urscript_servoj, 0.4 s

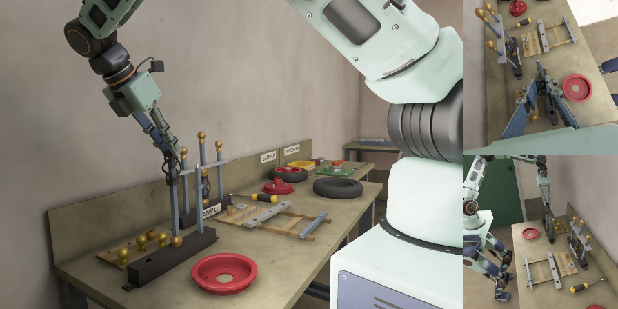R joints -61 44 -54 82 -2 72 93, 552 97 285, 10 -58 -81, -98 -20 2, 21. Torso joints 392. Base. Camera -63 459 369, 73 -67 -15, -68 -74 -3
servoj([-1.0580, 0.7642, -0.9375, 1.4322, -0.0320, 1.2549, 1.6306])
rq_move(217)
set_torso([0.392])
set_base([0.000, 0.000, 0.0000])

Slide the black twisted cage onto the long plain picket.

servoj([-1.0528, 0.8059, -0.9136, 1.4764, -0.0110, 1.1823, 1.6565])
rq_move(255)
set_base([0.000, 0.000, -0.0003])
